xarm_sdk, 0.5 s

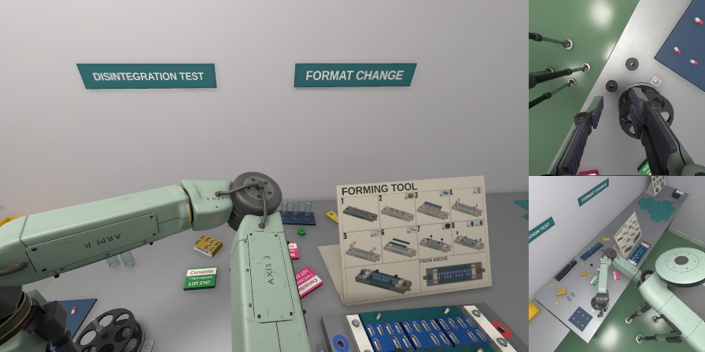R 323 356 109, 0 0 -100, 72 69 0, 39. Base. Camera 245 15 540, 86 14 -49, 16 -99 0
arm.set_servo_cartesian([323.0, 356.4, 108.6, -179.8, -0.1, 133.7])
arm.set_gripper_position(277)
base.move(0.0, 0.0, 0.0)

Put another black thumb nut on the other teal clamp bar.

arm.set_servo_cartesian([323.3, 356.2, 108.6, -179.8, -0.1, 133.7])
base.move(-9.3, 46.6, -0.6)
